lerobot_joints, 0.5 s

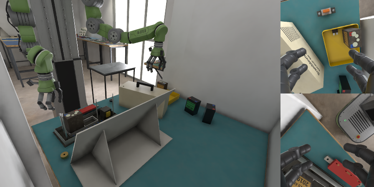R joints 4 -28 24 105 136 125 -7, 330 -217 91, -1 0 -100, -75 66 0, 60, tips 18 -37 138, 18 38 138, -18 38 139, -18 -38 139. L joints 25 4 56 47 128 137 0, 517 404 231, 1 1 -100, 23 97 1, 84, tips 18 50 147, 18 -50 147, -18 -50 147, -18 49 147. Torso joints 836. Base. Camera 1060 -357 494, -59 67 -45, 72 69 7
{"right_j1.pos": 4.4, "right_j2.pos": -28.2, "right_j3.pos": 23.9, "right_j4.pos": 104.7, "right_j5.pos": 135.6, "right_j6.pos": 125.4, "right_j7.pos": -7.2, "right_grip.pos": 47, "right_thumb_x.pos": 18.2, "right_thumb_y.pos": -37.5, "right_thumb_z.pos": 138.2, "right_index_x.pos": 18.4, "right_index_y.pos": 38.3, "right_index_z.pos": 138.4, "right_middle_x.pos": -18.4, "right_middle_y.pos": 37.9, "right_middle_z.pos": 138.6, "right_ring_x.pos": -18.4, "right_ring_y.pos": -38.1, "right_ring_z.pos": 138.7, "left_j1.pos": 25.1, "left_j2.pos": 4.3, "left_j3.pos": 56.4, "left_j4.pos": 47.2, "left_j5.pos": 128.1, "left_j6.pos": 136.6, "left_j7.pos": -0.2, "left_grip.pos": 66, "left_thumb_x.pos": 17.9, "left_thumb_y.pos": 49.9, "left_thumb_z.pos": 146.8, "left_index_x.pos": 18.4, "left_index_y.pos": -49.6, "left_index_z.pos": 146.7, "left_middle_x.pos": -18.4, "left_middle_y.pos": -49.5, "left_middle_z.pos": 146.8, "left_ring_x.pos": -18.4, "left_ring_y.pos": 49.1, "left_ring_z.pos": 146.9, "t1.pos": 836.2, "forward.pos": 0.0, "left.pos": 0.0, "turn_left.pos": 0.0}

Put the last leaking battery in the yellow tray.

{"right_j1.pos": 4.5, "right_j2.pos": -27.5, "right_j3.pos": 22.7, "right_j4.pos": 105.3, "right_j5.pos": 135.7, "right_j6.pos": 125.5, "right_j7.pos": -7.3, "right_grip.pos": 47, "right_thumb_x.pos": 18.2, "right_thumb_y.pos": -36.8, "right_thumb_z.pos": 138.0, "right_index_x.pos": 18.4, "right_index_y.pos": 37.7, "right_index_z.pos": 138.4, "right_middle_x.pos": -18.4, "right_middle_y.pos": 37.8, "right_middle_z.pos": 138.7, "right_ring_x.pos": -18.4, "right_ring_y.pos": -37.7, "right_ring_z.pos": 138.8, "left_j1.pos": 6.2, "left_j2.pos": -9.3, "left_j3.pos": 62.3, "left_j4.pos": 54.9, "left_j5.pos": 127.6, "left_j6.pos": 138.1, "left_j7.pos": -1.7, "left_grip.pos": 66, "left_thumb_x.pos": 18.0, "left_thumb_y.pos": 50.1, "left_thumb_z.pos": 146.7, "left_index_x.pos": 18.4, "left_index_y.pos": -50.0, "left_index_z.pos": 146.7, "left_middle_x.pos": -18.4, "left_middle_y.pos": -49.9, "left_middle_z.pos": 146.7, "left_ring_x.pos": -18.4, "left_ring_y.pos": 49.4, "left_ring_z.pos": 146.9, "t1.pos": 837.0, "forward.pos": 0.1, "left.pos": 0.1, "turn_left.pos": 0.0}
